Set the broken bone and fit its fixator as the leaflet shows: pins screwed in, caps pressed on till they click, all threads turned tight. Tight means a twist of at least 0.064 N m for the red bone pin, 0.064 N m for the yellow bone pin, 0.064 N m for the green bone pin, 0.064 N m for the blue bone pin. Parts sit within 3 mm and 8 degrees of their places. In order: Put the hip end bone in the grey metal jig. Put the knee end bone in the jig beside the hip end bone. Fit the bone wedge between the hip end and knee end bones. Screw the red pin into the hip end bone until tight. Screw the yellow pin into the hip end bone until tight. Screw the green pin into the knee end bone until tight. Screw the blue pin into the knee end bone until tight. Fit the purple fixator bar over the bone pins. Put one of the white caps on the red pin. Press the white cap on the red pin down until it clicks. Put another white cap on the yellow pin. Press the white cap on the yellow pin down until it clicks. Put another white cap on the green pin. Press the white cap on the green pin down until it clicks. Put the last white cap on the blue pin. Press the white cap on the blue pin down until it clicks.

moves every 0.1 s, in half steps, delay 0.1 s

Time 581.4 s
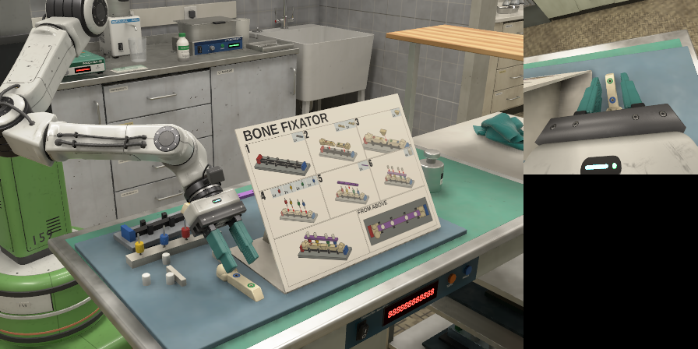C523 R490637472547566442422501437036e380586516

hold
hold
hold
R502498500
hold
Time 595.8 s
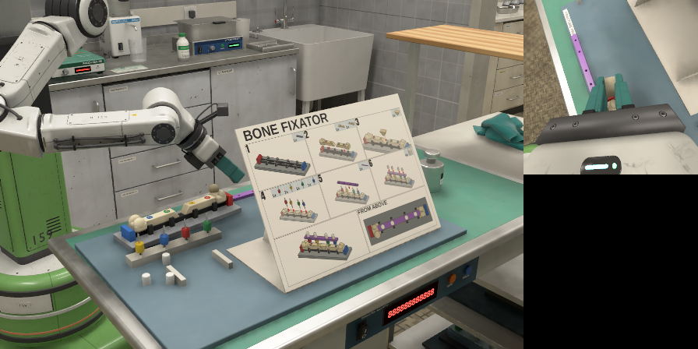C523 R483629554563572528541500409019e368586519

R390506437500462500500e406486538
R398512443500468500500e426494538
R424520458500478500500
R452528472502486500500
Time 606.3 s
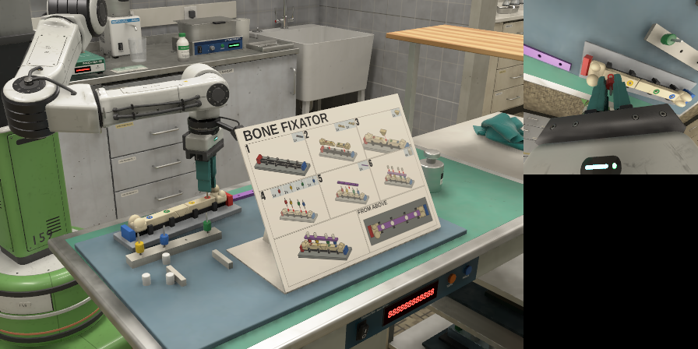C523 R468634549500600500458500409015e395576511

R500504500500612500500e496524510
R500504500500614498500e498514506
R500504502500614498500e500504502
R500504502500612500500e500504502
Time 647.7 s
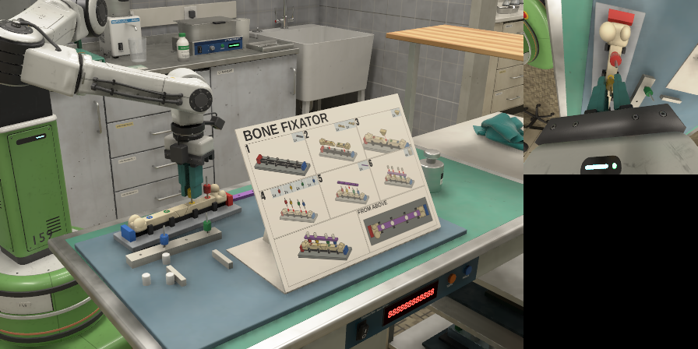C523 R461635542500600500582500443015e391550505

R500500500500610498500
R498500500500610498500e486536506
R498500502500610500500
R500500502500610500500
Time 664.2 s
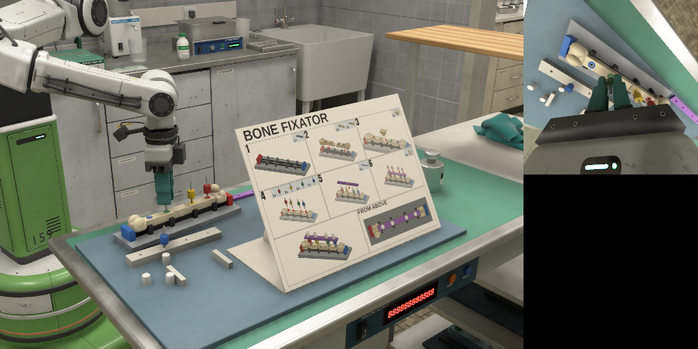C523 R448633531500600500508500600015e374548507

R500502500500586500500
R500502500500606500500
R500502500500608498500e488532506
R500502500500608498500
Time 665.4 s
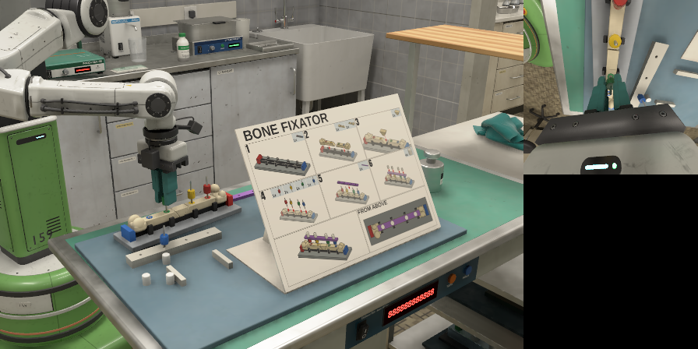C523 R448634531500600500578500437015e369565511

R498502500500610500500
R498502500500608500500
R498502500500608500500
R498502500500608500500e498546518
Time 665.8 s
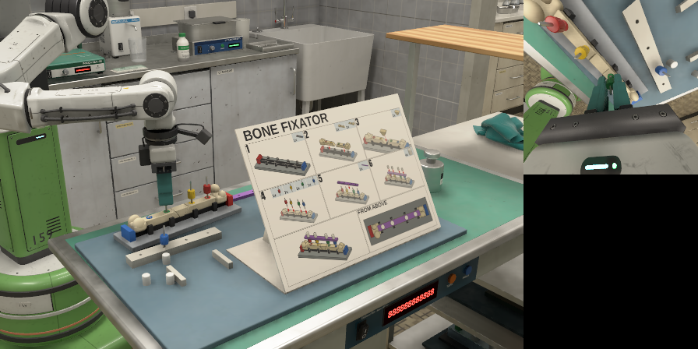C523 R448634531501600500510500401015e367573514

R498502500500610500500
R498502500500610500500
R500502500500608500500e500516508
R500502500500608500500e500496498
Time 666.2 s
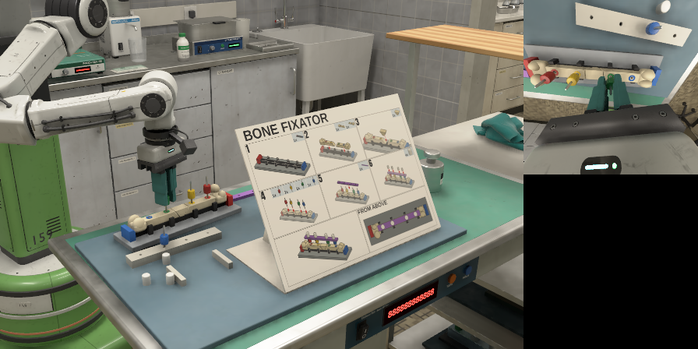C523 R448634531501600500436500423015e367582517

R500502500500608500500e500498498
R500502500500608500500e500502500
R500502500500608500500e500504502
R500502500500608500500e500502500
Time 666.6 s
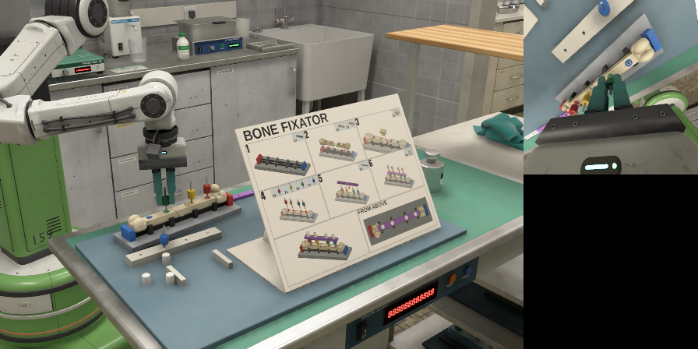C523 R448634531500600500400500491015e367582517

R500502500500608500500e498506502
R500502500500608500500e498494496
R500502500500608500500
R500502500500606500500
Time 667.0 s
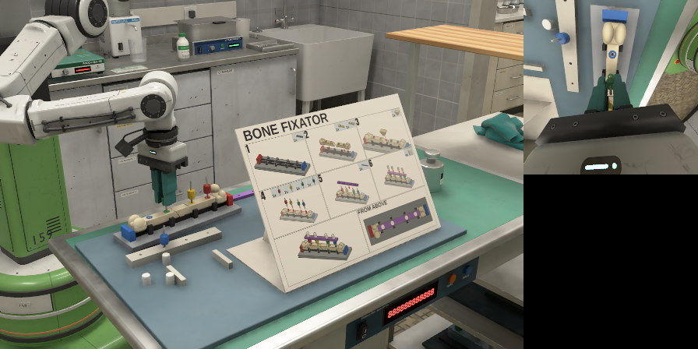C523 R448634531500600500423500564015e367582517

R500502500500602500510
R500502500498574500509
R500502500498540500500
R500502500500516500500
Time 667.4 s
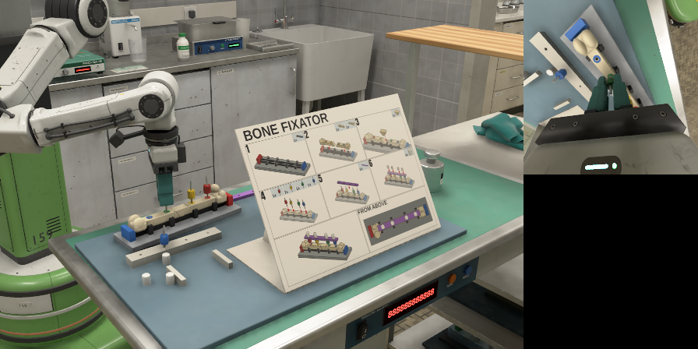C523 R448634531500600500475500597015e367589520

hold
hold
hold
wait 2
R500498500500456500500
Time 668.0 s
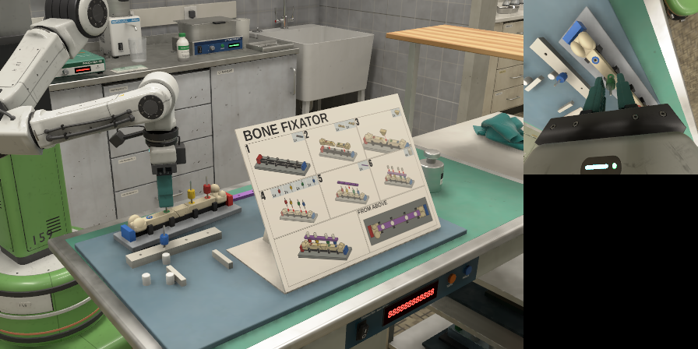C523 R448634531500600500479500598024e367590521

R500498500500412500500
R498500500500392500500
R498500502500392500500
R500500500500392500500
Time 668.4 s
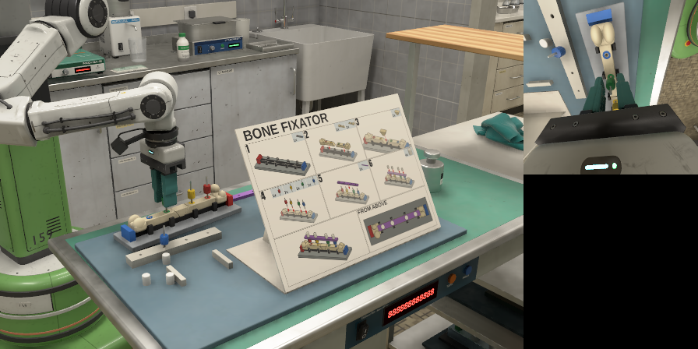C523 R448634531500600500427500568024e367583518

R500500500500392500500
R500498500500392500500
R500498500500392500500
R500500500500392500500
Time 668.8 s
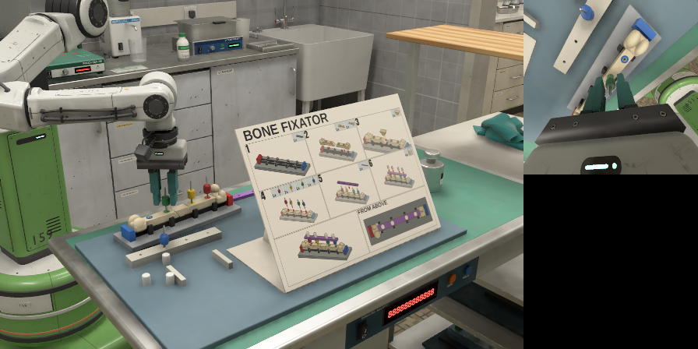C523 R448634531500600500400500495024e367573513

R500500500500392500500e506466490
R500498502500392500500
R500498500500392500500
R500500500500392500500
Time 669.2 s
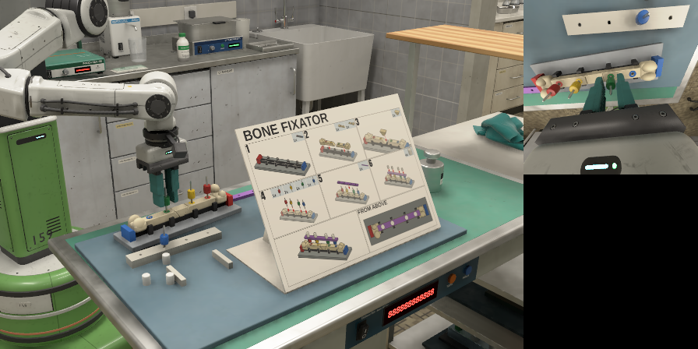C523 R448634531500600500434500425024e369564511

R500500500500392500500e508470492
R500500502500392500500
R500498502500392500500
R500498500500392500500
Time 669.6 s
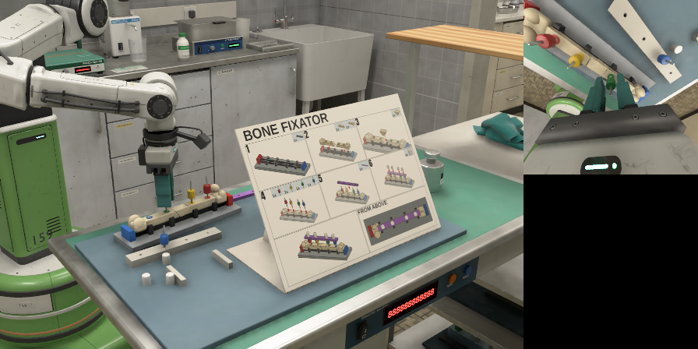C523 R448634531500600500507500400024e371557509

R500500500500392500500e508476496
R500500500500392500500
R498500500500392502500
R500498500498392500500
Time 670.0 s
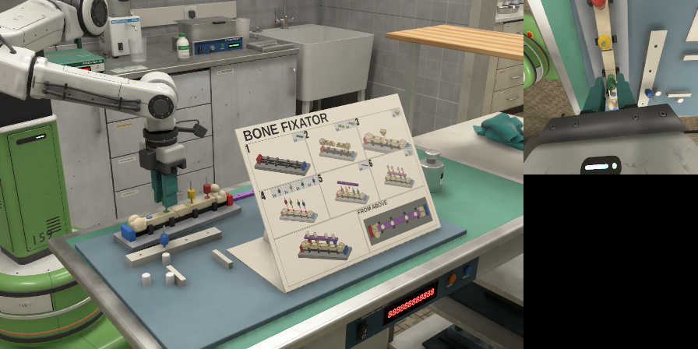C523 R448634531500600500569500428024e373551508

R500498500500398500476
R500498500500426500500e506490500
R500500500500460500500
R500500502500484500500
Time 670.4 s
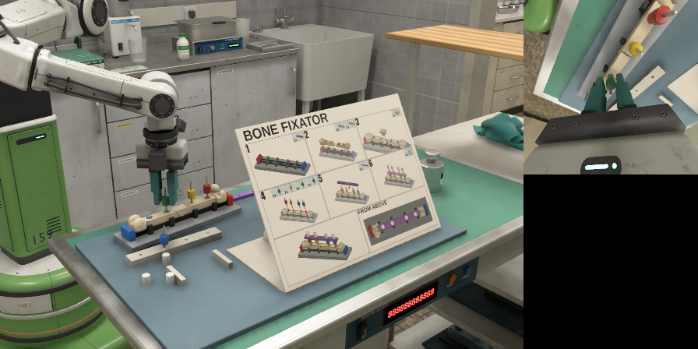C523 R448634531500600500600500492017e375546507

hold
R500500500
hold
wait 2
R498500500500544500500
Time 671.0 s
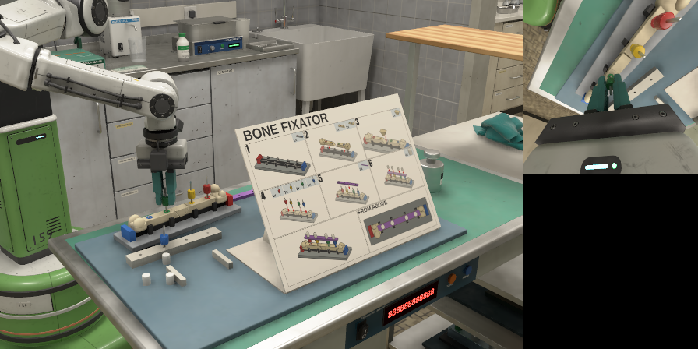C523 R448634531500600500600500496015e375546507

R498500500500588500500
R500500500500606500500
R500500500500606500500
R500500500500606500500
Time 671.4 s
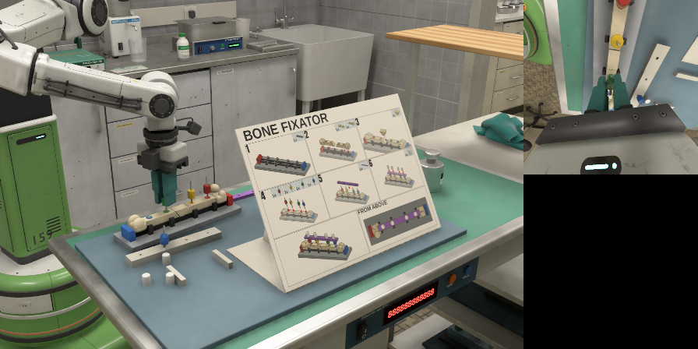C523 R448634531500600500580500440015e374549507

R500500500500606498500e488532506
R500500500500606498500
R500500502500606498500
R500500500500608500500
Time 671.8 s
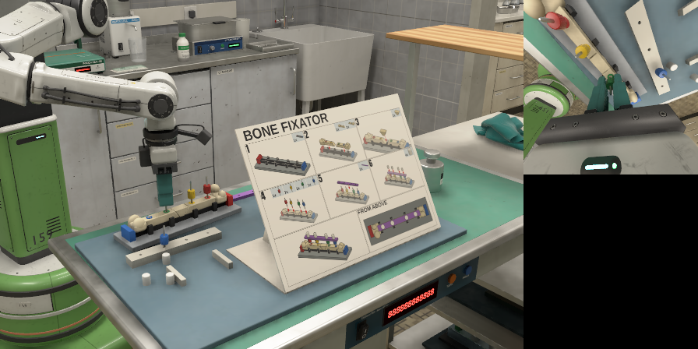C523 R448634531500600500515500401015e371555508

R500500500500608500500e490538508
R500500500500606498500
R500500500500606498500
R500500500500606500500
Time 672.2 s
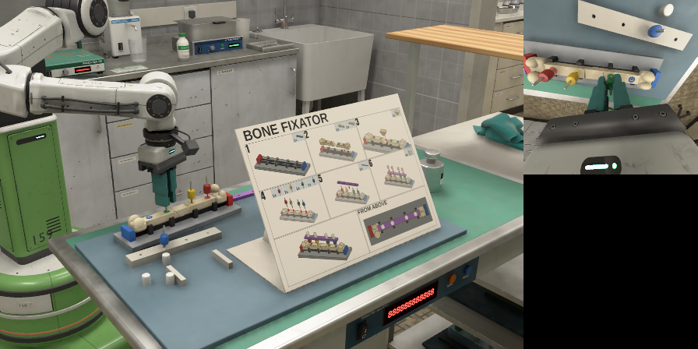C523 R448634531500600500440500420015e369562510

R500502500500606500500
R500500502500608500500
R498500500500608498500
R498502500500606500500e492544516
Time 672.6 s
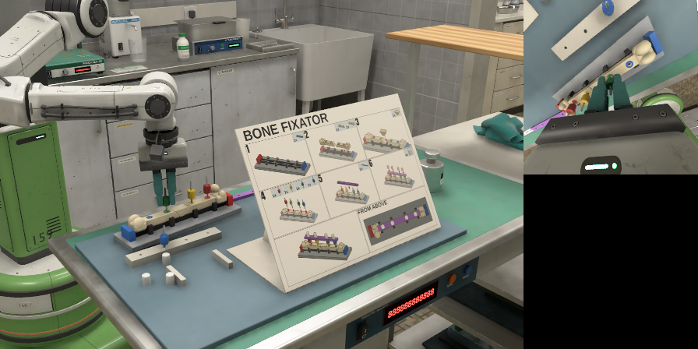C523 R448634531500600500401500486015e368569512

R500500500500606500500
R500500500500606500500
R500502500500608500500
R500502500500608500500
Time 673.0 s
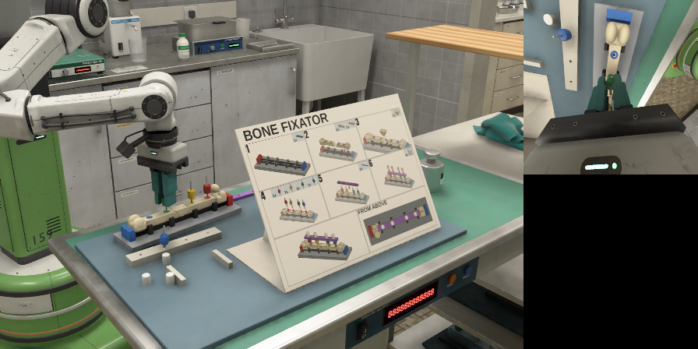C523 R448634531501600500420500560015e367578516

R500502500500600500510e500550524
R500500500500572500509
R500500500500540500500
R500500500500516500500
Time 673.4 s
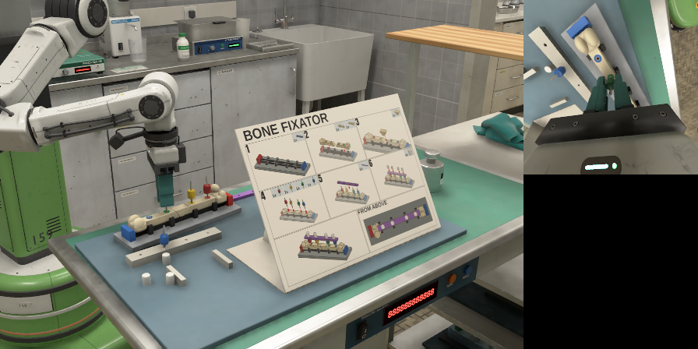C523 R448634531500600500470500595022e367587520

hold
hold
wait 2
R500500502500456500500
R500500502500410500500
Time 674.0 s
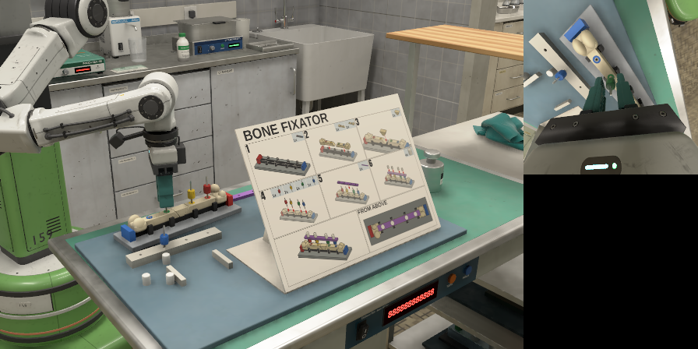C523 R448634531500600500473500596024e367588520

R500500500500392500500
R500500500500392500500
R500498500500392500500
R500498500500392500500
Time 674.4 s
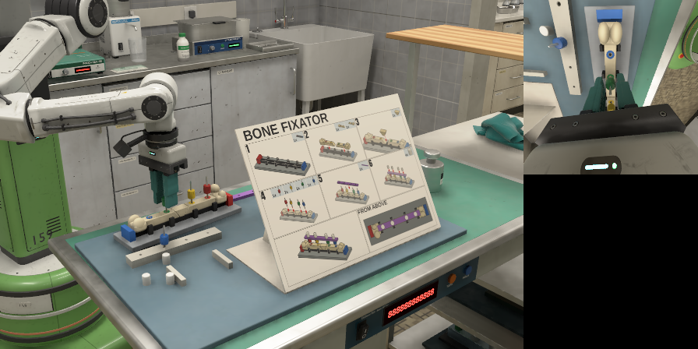C523 R448635531500600500417500555024e367579516

R498500500500392502500e504460484
R500500500500392500500
R500498500500392500500
R500498500500392500500
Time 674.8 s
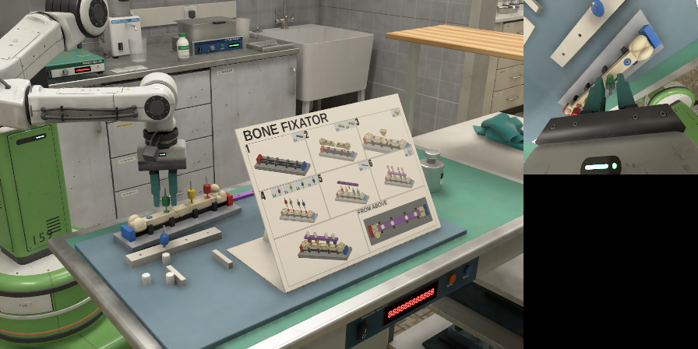C523 R448635531500600500402500479024e368570512

R500500502500392500500e506466490
R500500500500392500500
R500498502500392500500
R500498500500392500500e508472494
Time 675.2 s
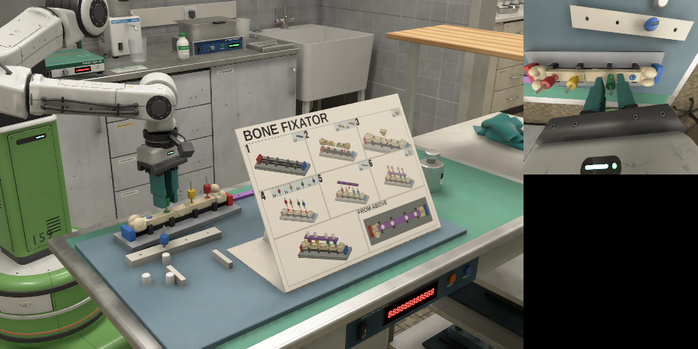C523 R448635531500600500446500416024e370562510

R500500500500390500500
R500500500500390500500
R498500500500392502500
R500498500500392502500
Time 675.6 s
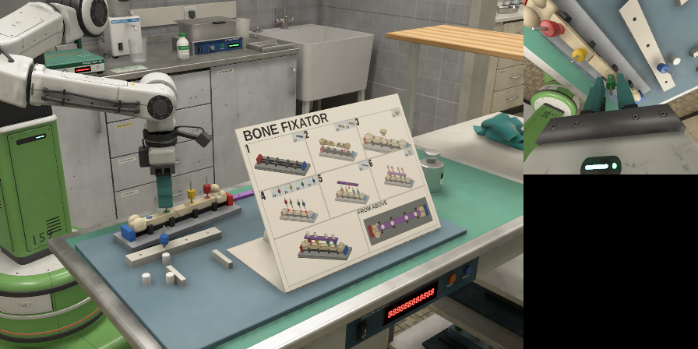C523 R448635531500600500524500403024e371555508

R500498500500392500500e508474496
R500498500500392500500
R500500502500392500500
R500500500500398500476
